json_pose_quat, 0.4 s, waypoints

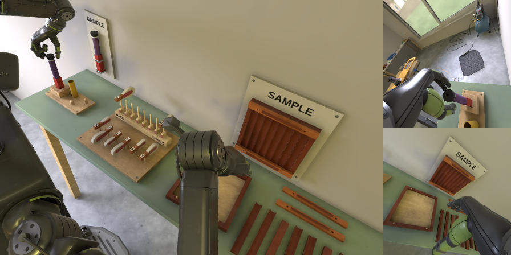R 403 -335 258, 0 -1 -100, 100 0 0, 96, tips 15 -12 123, 21 106 124, 4 106 125, -13 107 122, -28 104 102. L 325 538 203, 0 -1 -100, 78 -63 0, 40, tips 15 -19 124, 24 -74 125, 6 -74 126, -10 -40 66, -22 -39 59. Base. Camera 83 -521 772, 53 49 -70, 74 -67 9
{"right": {"position": [0.403, -0.335, 0.258], "rotation": [0.003, 0.707, 0.707, 0.000], "gripper": 0.096, "thumb": [0.015, -0.012, 0.123], "index": [0.021, 0.106, 0.124], "middle": [0.004, 0.106, 0.125], "ring": [-0.013, 0.107, 0.122], "little": [-0.028, 0.104, 0.102]}, "left": {"position": [0.325, 0.538, 0.203], "rotation": [0.004, 0.903, 0.429, -0.002], "gripper": 0.040, "thumb": [0.015, -0.019, 0.124], "index": [0.024, -0.074, 0.125], "middle": [0.006, -0.074, 0.126], "ring": [-0.010, -0.040, 0.066], "little": [-0.022, -0.039, 0.059]}, "base": [0.000, 0.000, 0.000]}

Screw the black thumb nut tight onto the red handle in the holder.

{"right": {"rotation": [0.004, 0.707, 0.707, 0.000]}, "left": {"position": [0.324, 0.539, 0.204], "gripper": 0.034, "thumb": [0.015, -0.023, 0.124], "index": [0.024, -0.071, 0.125], "middle": [0.006, -0.070, 0.126], "little": [-0.021, -0.039, 0.059]}}
